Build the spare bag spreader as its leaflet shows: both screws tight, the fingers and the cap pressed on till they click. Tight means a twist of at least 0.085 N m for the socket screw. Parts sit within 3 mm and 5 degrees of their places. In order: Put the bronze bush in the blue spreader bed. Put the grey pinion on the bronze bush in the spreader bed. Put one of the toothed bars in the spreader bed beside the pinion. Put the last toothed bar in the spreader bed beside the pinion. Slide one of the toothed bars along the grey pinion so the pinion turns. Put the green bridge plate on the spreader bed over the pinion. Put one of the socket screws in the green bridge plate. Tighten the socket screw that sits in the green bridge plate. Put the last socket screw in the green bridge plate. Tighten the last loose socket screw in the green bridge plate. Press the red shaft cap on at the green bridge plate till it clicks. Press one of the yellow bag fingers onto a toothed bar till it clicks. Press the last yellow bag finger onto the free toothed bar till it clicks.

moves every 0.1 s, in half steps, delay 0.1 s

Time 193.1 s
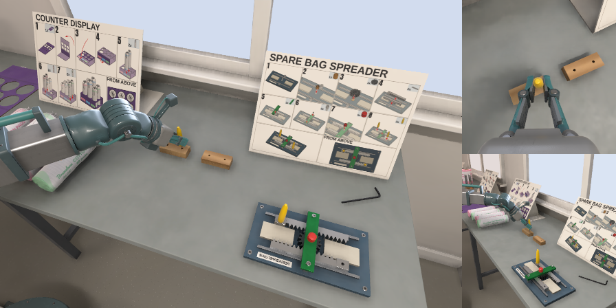C549 R466635385540577550578500437014e423591342

R587424456500508500500
R611448444500510500500
R624468438500510500500
R628486433498510499500
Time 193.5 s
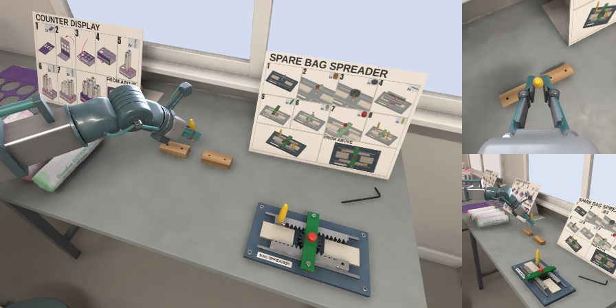C549 R481626377542576549575501434014e435582337

R631494430498512499500
R630498427498512499500
R630500427500512500500
R629500423500512500500
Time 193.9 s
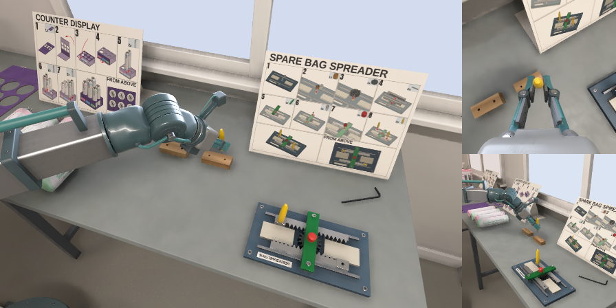C549 R501625366545577546571500430014e453582330

R627500422500514500500
R623500418501514498500
R621500414501514498500
R618500408498514499500
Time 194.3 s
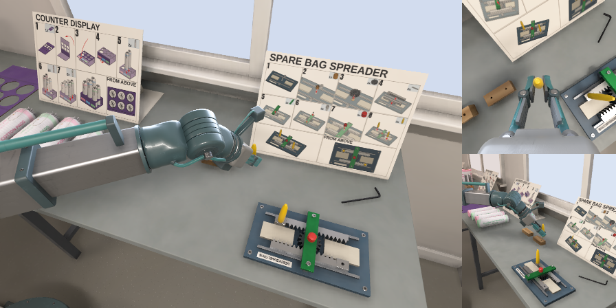C549 R521625353548576543566501425014e470582321

R615500406498514499500
R611500400498514499500
R607500397500514500500
R599500390500514500500
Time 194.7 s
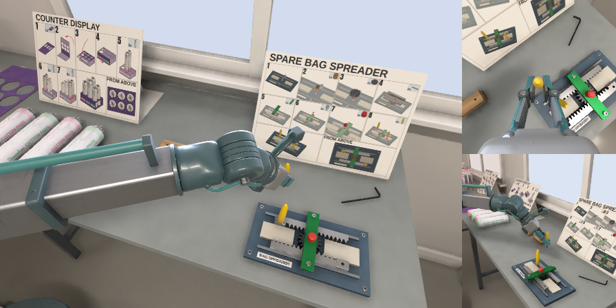C549 R539625338551576539560500420014e485582310

R593500385500514500500
R587500380500516500500
R584502377500516500500
R581512377498516499500
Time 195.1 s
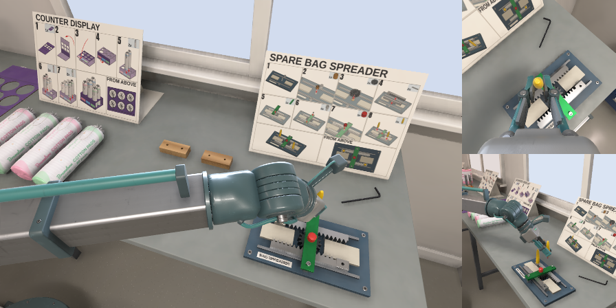C549 R553625320554576535554501416014e497582296

R576524381498514499500
R563544399498512499500
R548560422500510500500
R529560454
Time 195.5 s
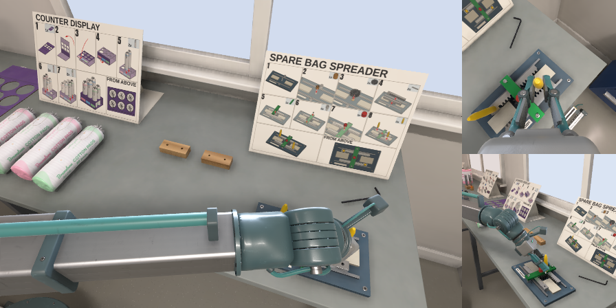C549 R564630303557576531548500412014e506587284

R515548476
R505528491
R501516498
R500508500
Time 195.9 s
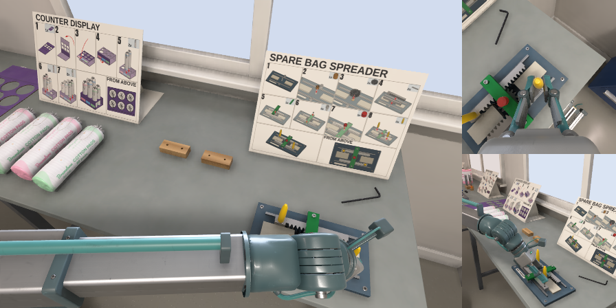C549 R565637300557576530547500411014e508592281

hold
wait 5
R500502500
R500504500
R500508500
